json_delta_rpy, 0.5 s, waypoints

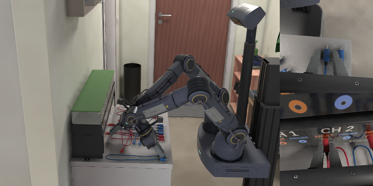R 628 116 46, 69 -1 -72, -1 -100 0, 11. L 389 268 20, -57 1 -82, 2 100 0, 24. Base. Camera 471 1699 858, 1 -93 -36, -100 -2 1

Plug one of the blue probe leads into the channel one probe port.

{"right": {"position": {"x": 8.0, "y": 0.3, "z": 0.2}, "rotation": {"roll": 0.1, "pitch": -0.2, "yaw": 0.2}, "grip": 0.00}, "left": {"position": {"x": 0.5, "y": -0.4, "z": -6.6}, "rotation": {"roll": 0.0, "pitch": -0.1, "yaw": 0.0}, "grip": 0.00}}
